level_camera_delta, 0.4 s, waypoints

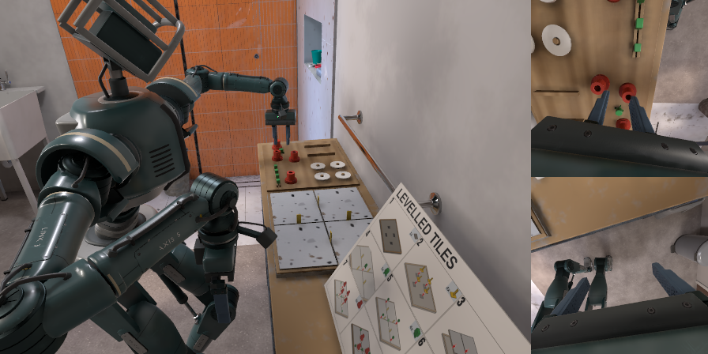R -99 506 519, -1 100 0, 1 0 -100, 110. L 35 544 1333, 2 100 0, -99 2 16, 36. Base. Camera 635, -2 46 89, 100 5 0

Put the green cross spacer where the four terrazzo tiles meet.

R500500500502500500500 L495507569500504500500 B500500500
